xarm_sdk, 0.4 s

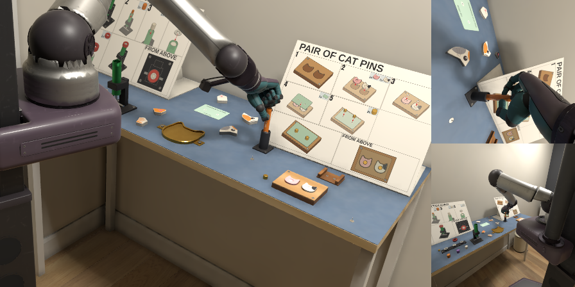R 620 -37 94, 35 -43 -83, 80 60 3, 3, tips 18 34 106, 19 57 108, 6 45 63, -10 43 56, -22 42 51. Base. Camera -332 -904 675, 59 66 -47, 78 -61 11
arm.set_servo_cartesian([620.1, -36.6, 94.1, 177.6, 33.6, 125.4])
arm.set_gripper_position(24)
arm.move_thumb(18.0, 33.7, 106.5)
arm.move_index(19.2, 57.5, 107.6)
arm.move_middle(6.4, 45.5, 62.7)
arm.move_ring(-9.9, 42.7, 56.2)
arm.move_little(-21.9, 41.9, 50.7)
base.move(0.0, 0.0, 0.0)

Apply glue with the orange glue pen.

arm.set_servo_cartesian([619.9, -36.6, 93.8, 177.7, 33.6, 125.4])
arm.set_gripper_position(41)
arm.move_thumb(18.0, 31.7, 106.5)
arm.move_index(19.1, 59.5, 107.7)
arm.move_middle(6.4, 44.5, 62.6)
arm.move_ring(-10.1, 42.5, 56.1)
arm.move_little(-21.5, 41.9, 50.6)
base.move(0.0, 0.1, 0.0)
